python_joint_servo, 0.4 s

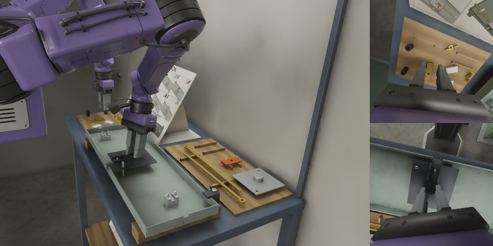R joints 110 13 54 108 94 72 -145, 362 -31 81, -19 -8 -98, -38 92 0, 24. L joints 130 6 -32 109 51 -36 136, 406 456 70, 0 0 -100, 18 -98 0, 29. Torso joints 823. Base. Camera 92 -778 483, 47 80 -36, 87 -49 5
right.servo_j([1.925, 0.226, 0.935, 1.879, 1.645, 1.257, -2.524])
right.gripper.move(0.024)
left.servo_j([2.274, 0.111, -0.559, 1.906, 0.892, -0.631, 2.367])
left.gripper.move(0.029)
torso.move(0.823)
base.move(0.000, 0.000, 0.000)

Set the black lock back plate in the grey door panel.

right.servo_j([1.899, 0.212, 0.924, 1.860, 1.637, 1.247, -2.520])
right.gripper.move(0.000)
left.servo_j([2.274, 0.112, -0.559, 1.907, 0.892, -0.631, 2.367])
